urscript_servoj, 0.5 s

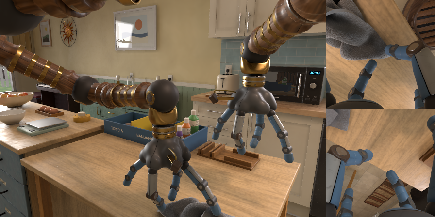R joints 73 96 -104 108 91 -75 44, 610 -470 169, 0 0 -100, 99 -17 0, 47, tips 0 -35 179, 116 0 177, 0 32 178, -116 0 177. L joints -17 59 -82 91 58 -95 109, 382 -337 55, 0 -5 -100, -100 -10 0, 30, tips 0 25 179, 138 0 162, 0 -25 179, -139 0 161. Torso joints 413. Base. Camera -70 -678 437, 77 60 -23, 61 -79 0
servoj([1.2671, 1.6672, -1.8204, 1.8762, 1.5833, -1.3021, 0.7624]) # right
rq_move(194) # right
set_thumb([0.000, -0.035, 0.179]) # right
set_index([0.116, 0.000, 0.177]) # right
set_middle([0.000, 0.032, 0.178]) # right
set_ring([-0.116, 0.000, 0.177]) # right
servoj([-0.2956, 1.0322, -1.4268, 1.5853, 1.0128, -1.6534, 1.9020]) # left
rq_move(216) # left
set_thumb([0.000, 0.025, 0.179]) # left
set_index([0.138, 0.000, 0.162]) # left
set_middle([0.000, -0.025, 0.179]) # left
set_ring([-0.139, 0.000, 0.161]) # left
set_torso([0.413])
set_base([0.000, 0.000, 0.0000])

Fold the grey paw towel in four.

servoj([1.2677, 1.6692, -1.8182, 1.8765, 1.5860, -1.3037, 0.7616]) # right
rq_move(193) # right
servoj([-0.2979, 1.0395, -1.4377, 1.5721, 1.0189, -1.6366, 1.8987]) # left
set_torso([0.412])
set_base([0.000, 0.000, 0.0003])
